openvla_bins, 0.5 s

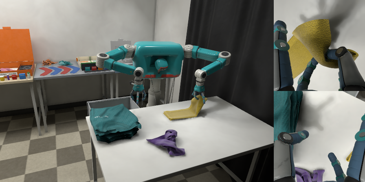R 10 62 1555, -2 92 39, 100 4 -5, 60, tips 0 -37 123, 96 0 109, 0 37 123, -96 0 108. L 507 64 1658, 5 91 42, 94 -18 29, 3, tips 0 12 120, 82 0 119, 0 -5 119, -76 0 122. Base. Camera 1615, 3 -92 -39

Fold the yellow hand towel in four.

128 128 128 128 128 128 122 128 128 128 128 128 128 128 128 128 128 128 128 97 122 114 131 132 119 0 128 128 128 128 128 128 128 128 128 128 128 128 128 128 128
